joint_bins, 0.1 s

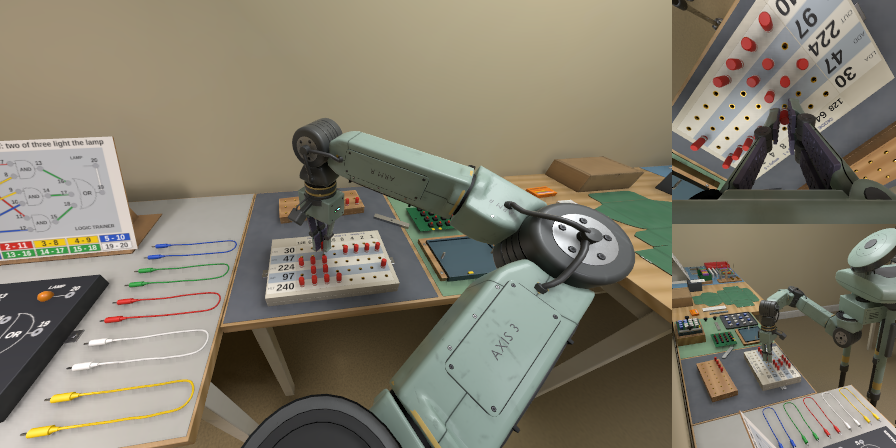R joints 67 108 -72 115 -66 97 -82, 632 -37 76, 0 0 -100, 72 70 0, 9. Torso joints 522. Base. Head -8 40. Camera 240 -12 462, 76 -11 -64, -14 -99 0

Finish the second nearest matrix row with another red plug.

128 127 126 129 126 127 128 1 128 128 128 128 128 128
